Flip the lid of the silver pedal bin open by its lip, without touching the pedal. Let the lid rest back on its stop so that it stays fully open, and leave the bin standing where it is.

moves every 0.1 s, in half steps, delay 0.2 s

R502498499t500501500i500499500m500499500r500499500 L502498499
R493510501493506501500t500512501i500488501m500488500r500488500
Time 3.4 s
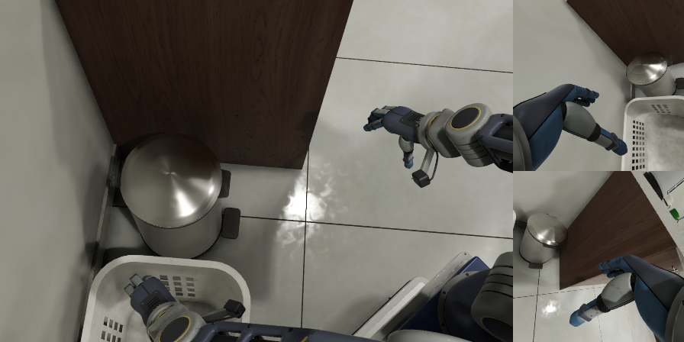C568 R569746364500600500435500576080t513490603i518589604m503590605r489590602e615643295 L471745291500600500566500424081t513510603i518411604m503411605r489410602e544644254

R477528504481518506500t500511501i500486501
R457552508468532509500t500514501i500487501m500488500r500489500
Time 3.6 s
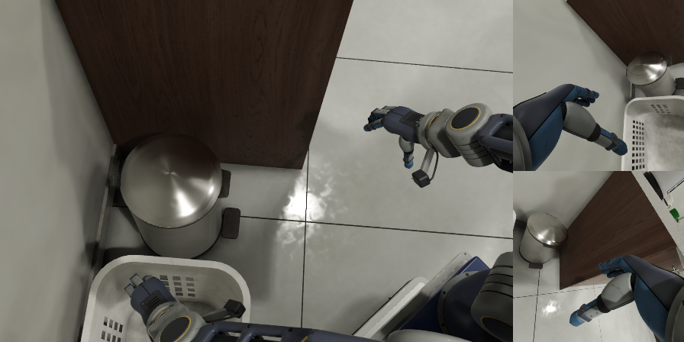C568 R569747364500600498436501577080t513493604i518585605m503587605r489587602e614643296 L471745291500600500566500424081t513510603i518411604m503411605r489410602e544644254

R442572513457544511500t500512500i500489500m500488500r500489500
R431586515454552511500t500512500i500489500m500488500r500488500
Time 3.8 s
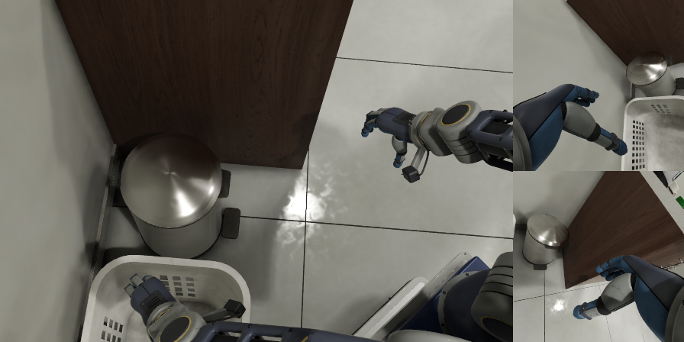C568 R564752365496599487444508583063t513501605i518575606m503578605r489578602e605644302 L471745291500600500566500424081t513510603i518411604m503411605r489410602e544644254

R427594516457556511500t500501500i500501500m500499500r500494500
R427598516461558510500t501512499i500495499m500497499r500494500
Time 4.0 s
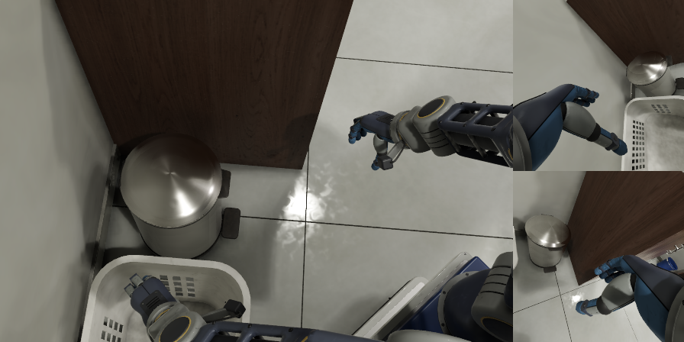C568 R556761366488595471460522589048t513509605i518569606m503570605r490571602e591647311 L471745291500600500566500424081t513510603i518411604m503411605r489410602e544644254

R428598517463560509500t500503500i500497500m500496500
R429600519465560509500i500496500m500495500
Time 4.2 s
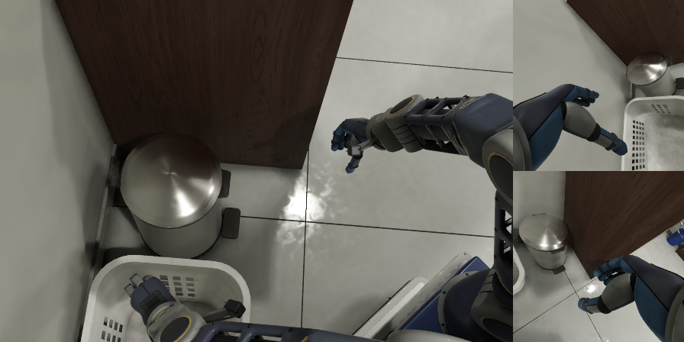C568 R548772368477589461479534591047t513510605i518569606m503571605r490568602e578654319 L471745291500600500566500424081t513510603i518411604m503411605r489410602e544644254

R432600519471558509500t500504500i500497500m500499500e411586556
R435602519474556509500t501518496i500490498m500496499e421590552
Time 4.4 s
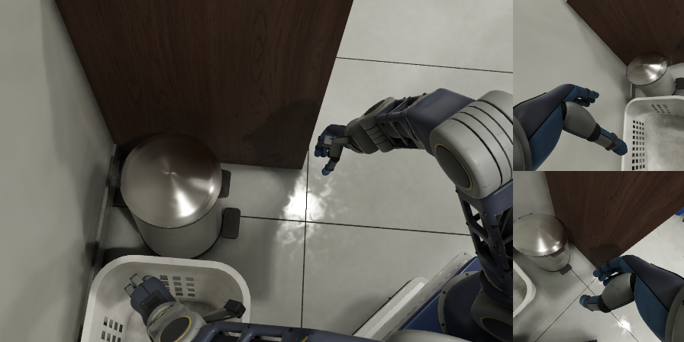C568 R540783370466583456497546589039t513514605i518565606m503566605r490565602e567663326 L471745291500600500566500424081t513510603i518411604m503411605r489410602e544644254

R433602518476556512500t500499500i500499500m500499500
R438604520476556515500i500502500
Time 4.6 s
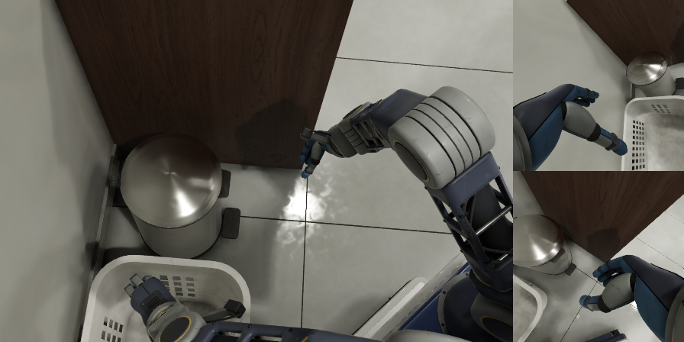C568 R534791371457579456510553584036t513516605i518564605m503566605r490565602e562667329 L471745291500600500566500425081t513510603i518411604m503411605r489410602e544644254

R441606517478554517500
R443608517477550520500
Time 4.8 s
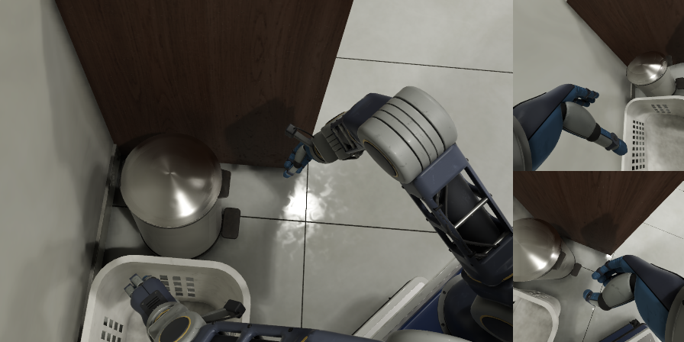C568 R525805374441571461527563573032t513519604i518562605m503565605r490565602e553683338 L471745291500600500566500424081t513510603i518411604m503411605r489410602e544644254

R445610516476548524500i500501500
R453608516474546525500
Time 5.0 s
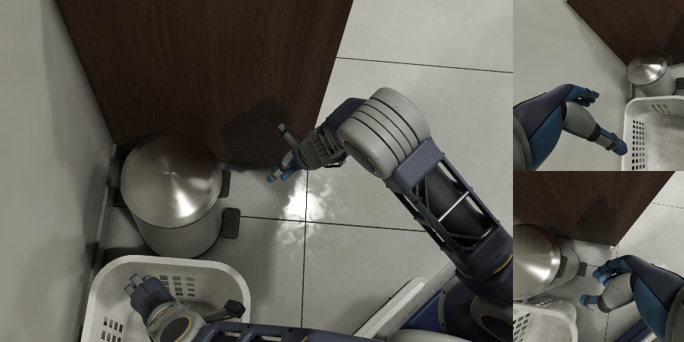C568 R518816376430563467535571561037t513514605i518564605m503565605r490565602e549694343 L471745291500600500566500424081t513510603i518411604m503411605r489410602e544644254

R461604516474542525500
R471588512477532522500
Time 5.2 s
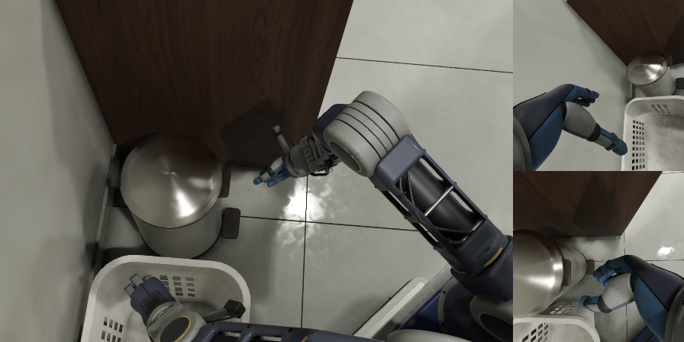C568 R513828378419553474537580548038t513514605i518564605m503565605r490565602e547707349 L471745291500600500566500424081t513510603i518411604m503411605r489410602e544644254

R482564507483522517500
R491536505491514511500
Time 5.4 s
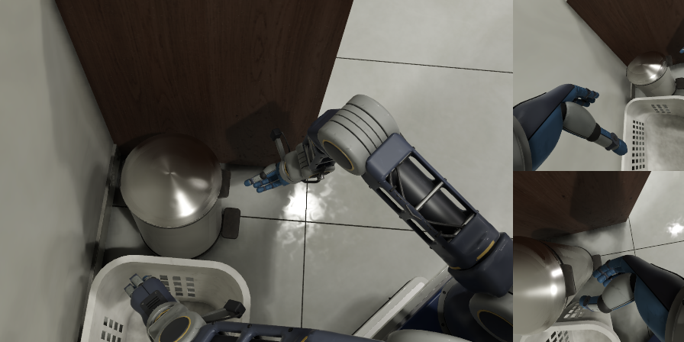C568 R509838380412544481535587535038t513514605i518564605m503565605r490565602e548718354 L471745291500600500566500424081t513510603i518411604m503411605r489410602e544644254

R497514503495506504500
hold
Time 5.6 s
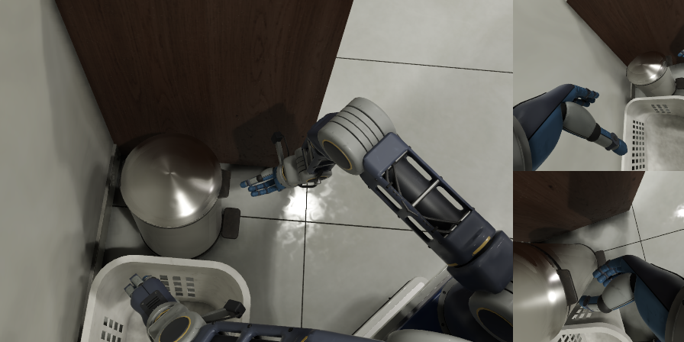C568 R508842381409539484534589530038t513514605i518564605m503565605r490565602e549723356 L471745291500600500566500425081t513510603i518411604m503411605r489410602e544644254

hold
hold
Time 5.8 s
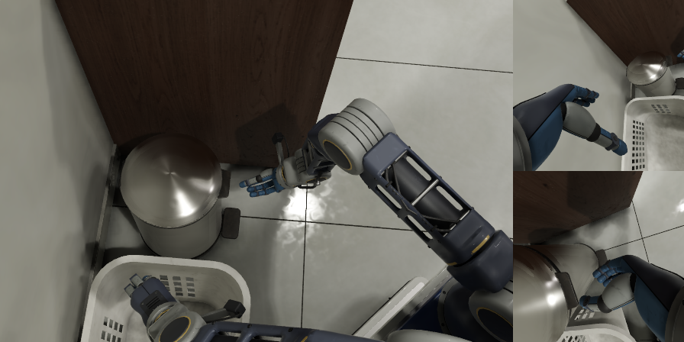C568 R508843381409539484533590529038t513514605i518564605m503565605r490565602e550724357 L471745291500600500566500424081t513510603i518411604m503411605r489410602e544644254

hold
hold
R502496499
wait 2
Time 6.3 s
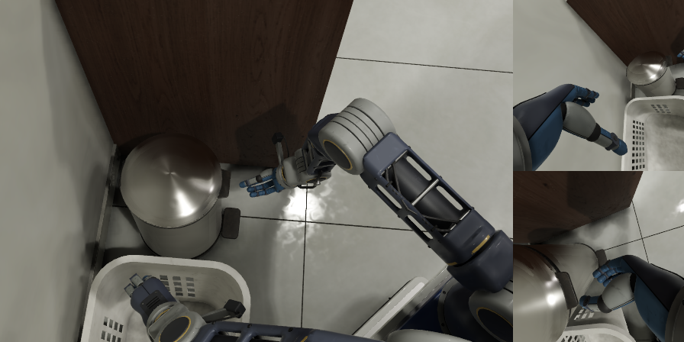C568 R508843381409539484533590529038t513514605i518564605m503565605r490565602e550724357 L471745291500600500566500424081t513510603i518411604m503411605r489410602e544644254

R497498500
R484498500
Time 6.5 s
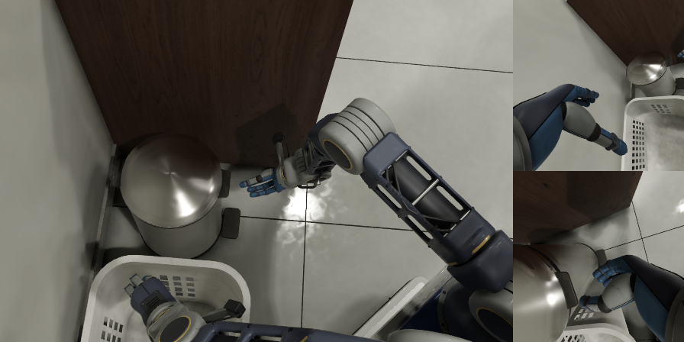C568 R508842381409539484533590529038t513514605i518564605m503565605r490565602e550723357 L471745291500600500566500424081t513510603i518411604m503411605r489410602e544644254

R467498502
R454498502
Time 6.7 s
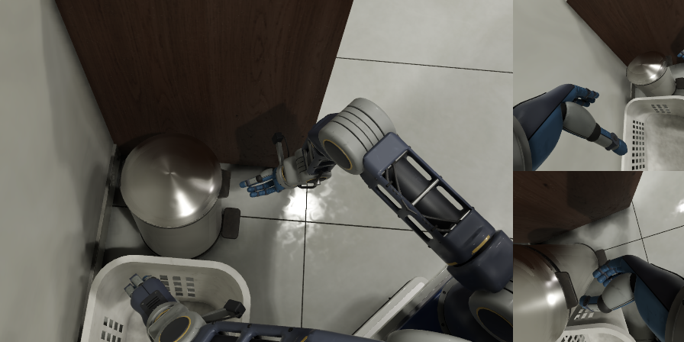C568 R507842381409539484533590529038t513514605i518564605m503565605r490565602e549724356 L471745291500600500566500424081t513510603i518411604m503411605r489410602e544644254

R449498505
R454498505
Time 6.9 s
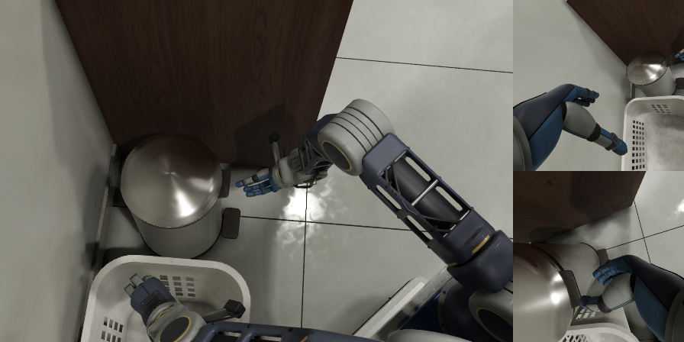C568 R503842381409539484533590529038t513514605i518564605m503565605r490565602e549724356 L471745291500600500566500424081t513510603i518411604m503411605r489410602e544644254

R466496503
R482480500
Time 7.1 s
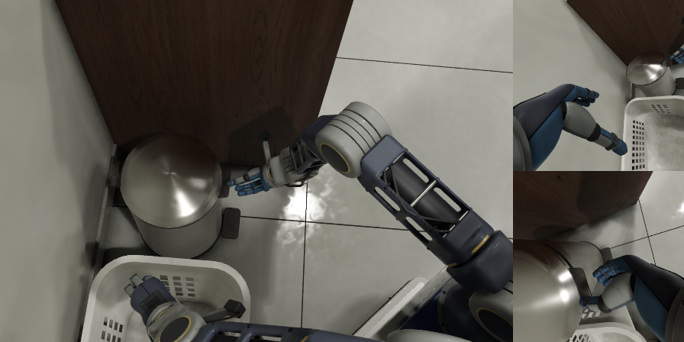C568 R497843382409539484533590529038t513514605i518564605m503565605r490565602e548726355 L471745291500600500566500424081t513510603i518411604m503411605r489410602e544644254

R493460501
R498436501502498499500
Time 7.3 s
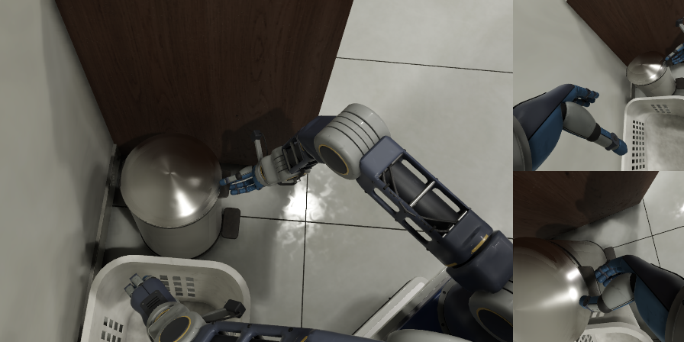C568 R494842382409539484533590529038t513514605i518564605m503565605r490565602e548725355 L471745291500600500566500424081t513510603i518411604m503411605r489410602e544644254

R494418500
R486404502
